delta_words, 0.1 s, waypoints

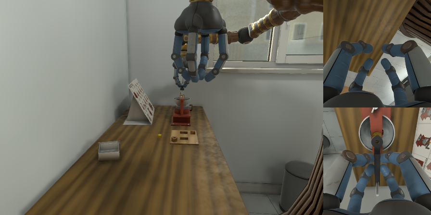R 135 188 1364, 0 100 -1, -61 1 79, 20, tips 0 -20 178, 20 1 178, 1 20 177, -19 -1 178. L 100 53 585, 0 100 0, 42 0 91, 36, tips 0 28 179, 27 0 179, 0 -27 179, -27 0 179. Base. Camera 420, 0 24 97, 100 0 0

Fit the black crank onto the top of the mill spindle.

R right 8 down 7 near 1 tipnear 1 cw 7 close 15t500508496i489492494m495490495r510506494 L right 0 tipaway 0 close 1t500499500i500500501m500500501r500500501 B500500500
